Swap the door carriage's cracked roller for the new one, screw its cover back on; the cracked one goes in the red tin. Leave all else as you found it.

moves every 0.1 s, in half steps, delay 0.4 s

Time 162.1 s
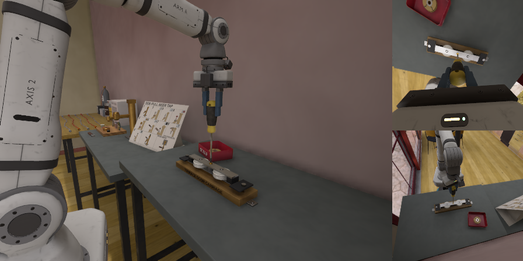C514 R514525398500600501591500459031e442458338

R499500498500380500500
R499500498500380500500
R499500498500380500500
R500500500500380500500
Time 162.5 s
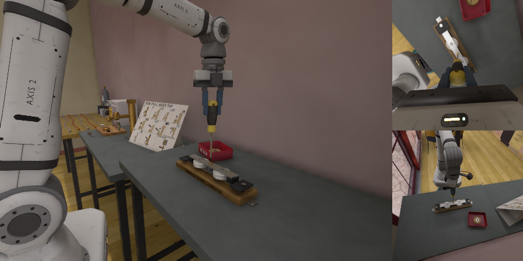C514 R514525398499600501592500539031e443458339

R500500500500382500500
R500500500500382500500
R500498500499380498500
R500498500499380498500
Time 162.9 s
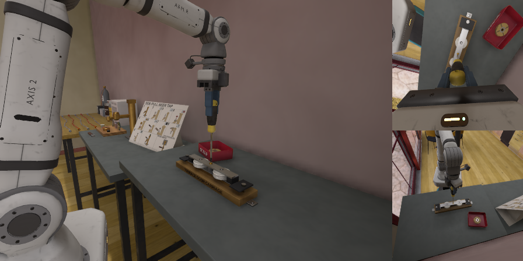C514 R514525397499600500542500591031e443458339

R498500501500380500500
R500500500500380500500
R500500500500380500500
R500498500499380498500
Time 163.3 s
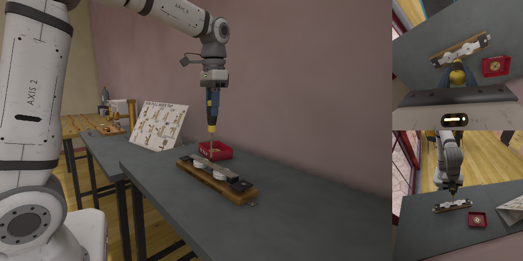C514 R514525398500600499451501587031e443458339

R500500500499380498500
R500500500500380500500
R500500500500382500500
R500498500500384500500
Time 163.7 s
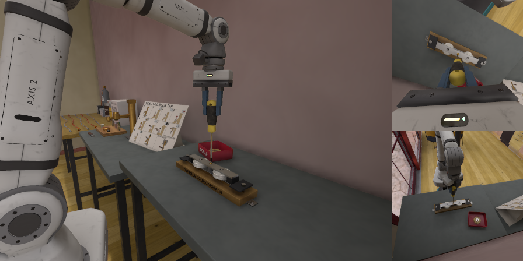C514 R514525398500600499402500522031e443458339

R500498500500394500500
R500500500500410500500
R500500500500446500500
hold
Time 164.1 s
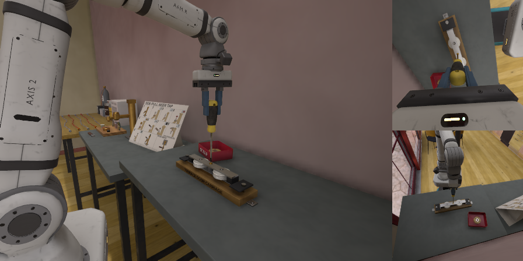C514 R514525398501600500418500443031e442458339

R500498500500496500500
hold
hold
hold
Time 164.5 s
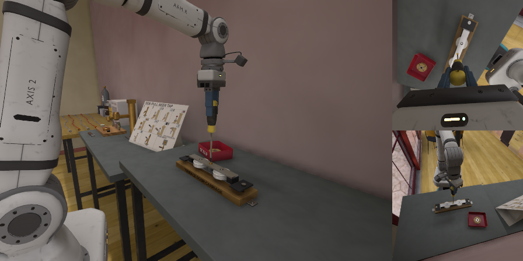C514 R514525398501600500457500410031e442458339

R500508500
R500516500502506499500
R500514500502534499500
R500508500500568500500
R500506500500596500500
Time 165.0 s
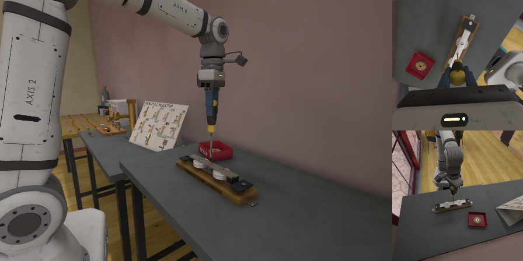C514 R514525398501600500458500409031e442458339

R500506500500612500500
R500506500500618500500
R502506499498620501500
R502506499498620501500
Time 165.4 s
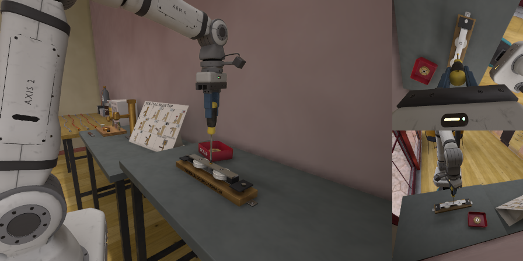C514 R514527398501600500432501426031e442458339

R502506499500620500500
R500506500500622500500
R500506500498622501500
R500506500498620501500
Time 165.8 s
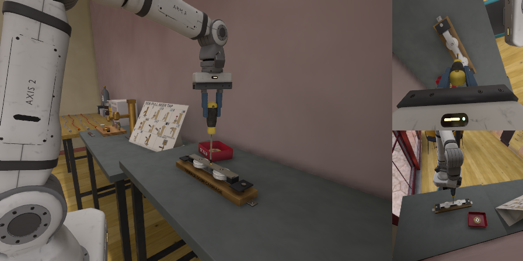C514 R513527398501600499400501499031e443458339

R502506499500620500500
R501506497500622500500
R502506499498622501500
R500506500498620501500
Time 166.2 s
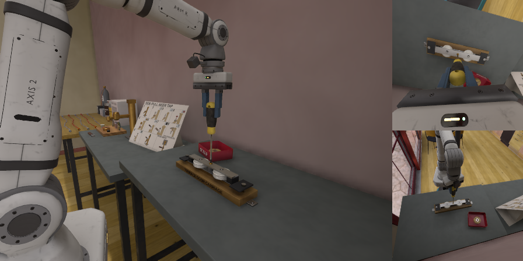C514 R513527398500600499432500574031e443459339

R500506500498620501500
R499506498498620501500
R502506499499622503500
R500506500499622503500
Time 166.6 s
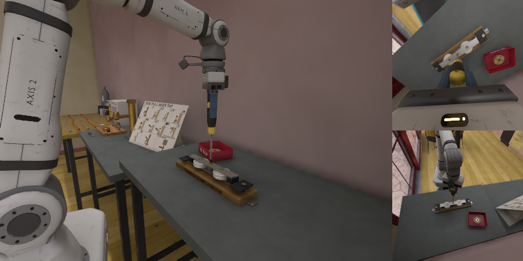C514 R513527398499600500499500600031e443459339

R499506498498620501500
R499506498498620501500
R500506500501620502500
R500506500499622503500
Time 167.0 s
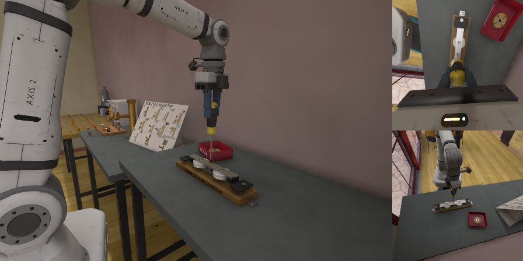C514 R514527398499600501580500560031e443458339

R500506500499614503500
R500506500500576500500
R499506498500534500500
R500506500
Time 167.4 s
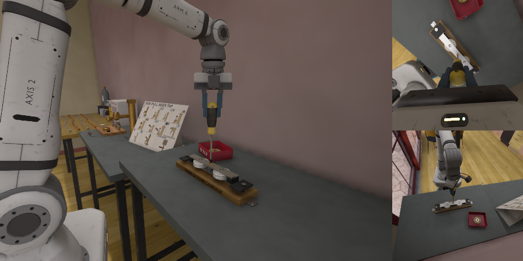C514 R514527398500600502598500481031e442458338

hold
hold
R500504500500500500506
R500500500500494500500
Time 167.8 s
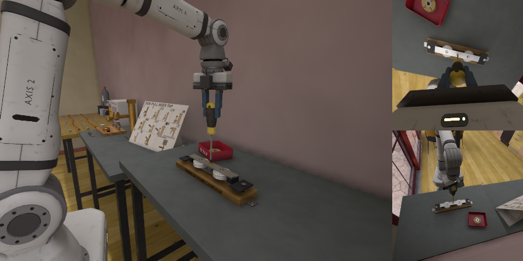C514 R513527398501600502582500443031e442458338

R500490500
R500480500500490500500
R500480500500460500500
R500490500500424500500
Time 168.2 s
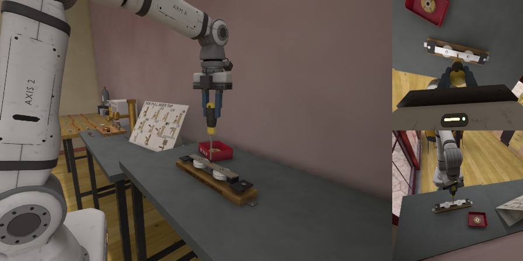C514 R514527398501600501582500443031e442458338

R500498500498404501500
R499500498498400501500
R499500498500398500500
R500500500500398500500
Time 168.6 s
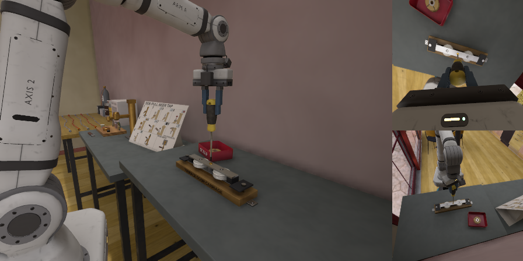C514 R513524398500600501592500460031e442458338

R500500500500398500500
R500500500500398500500
R500500500500398500500
R502498499500404500500
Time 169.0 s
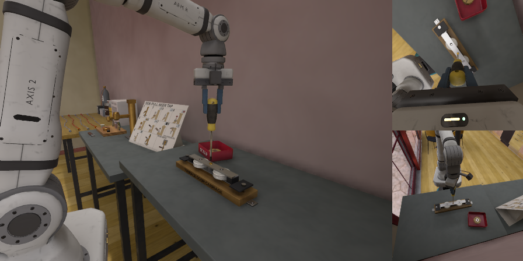C514 R513524398499600501596501529031e443458339

R513500495499436498500
R529500487498472494500
R557502475498488488500
R581502464498490484500
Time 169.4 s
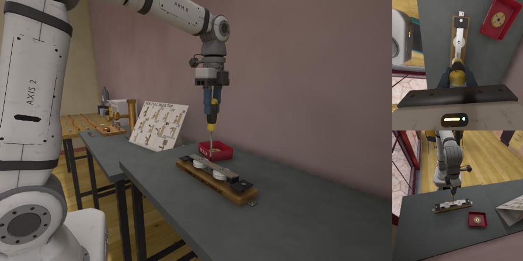C514 R513524398499600500553501584031e443458339

R600504453497488480500
R609506449496488478500
R613510448496486478500
R613510448496486476500
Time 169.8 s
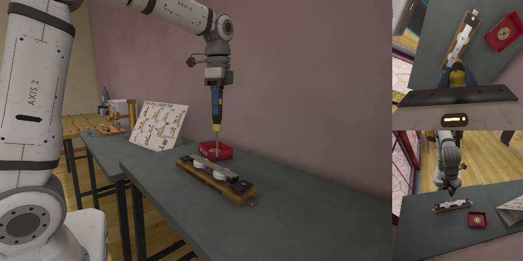C514 R521524394504600499533500594031e446459339

R612512446496486476500
R610514447497486475500
R610518447498486477500
R608520446496486478500
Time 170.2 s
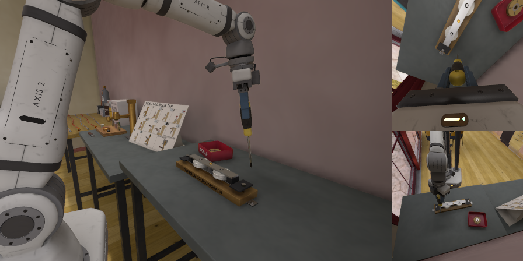C514 R543526384518598498524498597031e453461340

R609522447496488478500
R609526447496488478500
R606532446496488478500
R602538448496486478500
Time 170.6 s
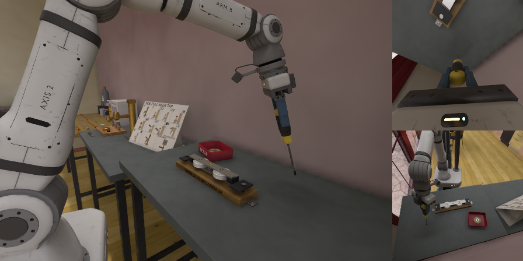C514 R566529373533594498514497599031e462464339

R593548451499488479500
R580556456499490481500
R554560467499492485500
R525560480498494490500
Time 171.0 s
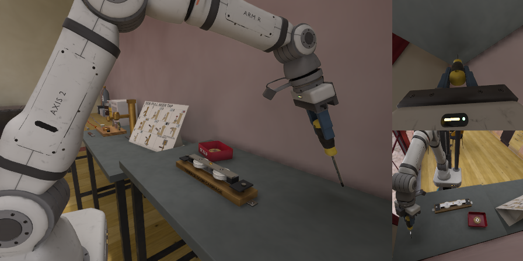C514 R587535362547588499504499600031e473469337

R484560491
R450564497
R434576499499500503506
R440586499
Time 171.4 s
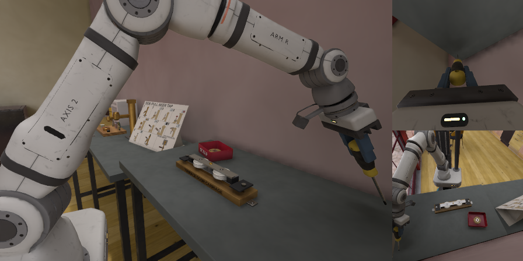C514 R602546354556583502497500600031e481473335

R452586498499500504506
R461582499
R472570500
R483556500501500504500
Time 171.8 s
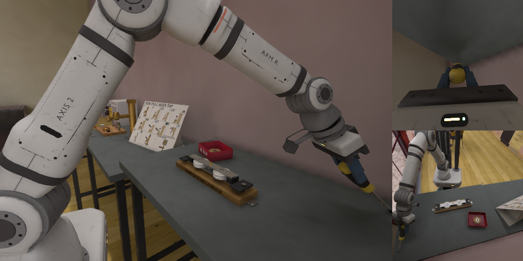C514 R593559354559581502496500600032e477471335

R490540502
R494530500501500502518
R496516501
hold
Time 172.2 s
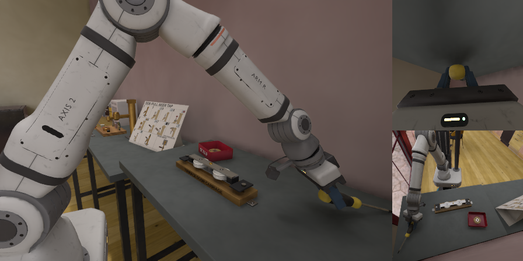C514 R586574353559581502496500600032e479472336

hold
hold
hold
hold
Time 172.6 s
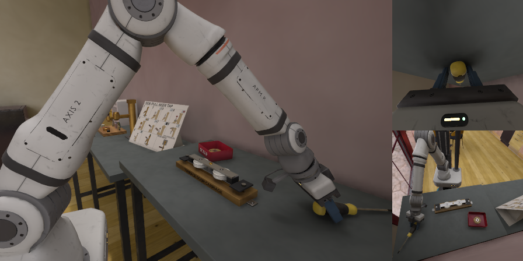C514 R585579353558581503496500600050e481473336

R500490500
R498478501
R496458499
R489440498
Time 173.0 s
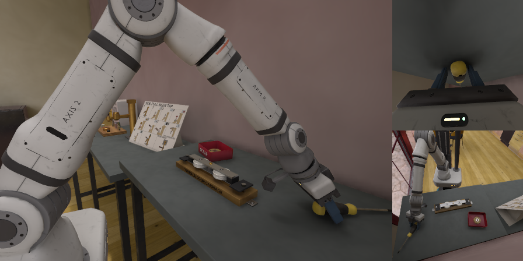C514 R585579353558581503496500600050e481473336

R474426493
R458422490
R452430490
R457442492
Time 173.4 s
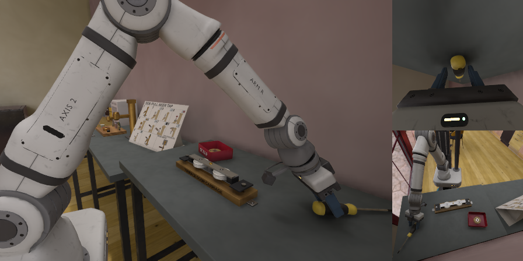C514 R584572353558582503496500600050e476471335

R471460496
R482474498
R491488499
hold
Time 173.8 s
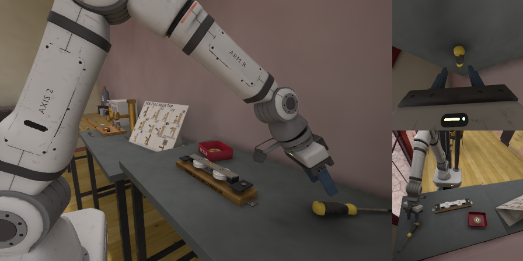C514 R576558351558581503496500600050e463464333

hold
hold
hold
hold
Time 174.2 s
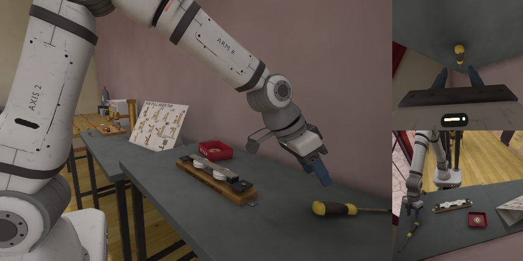C514 R573554351558582503496499600050e460462332

hold
hold
hold
hold
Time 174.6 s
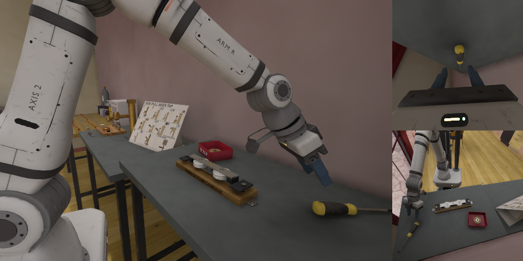C514 R573554351558582503496500600050e460462332

hold
hold
hold
hold
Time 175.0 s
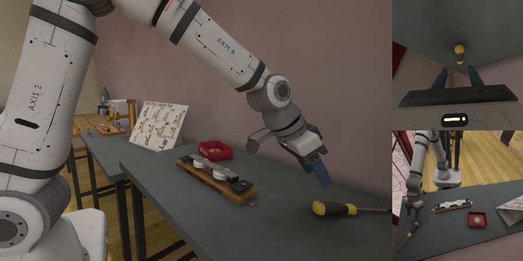C514 R573554351558582503496500600050e460462332

done
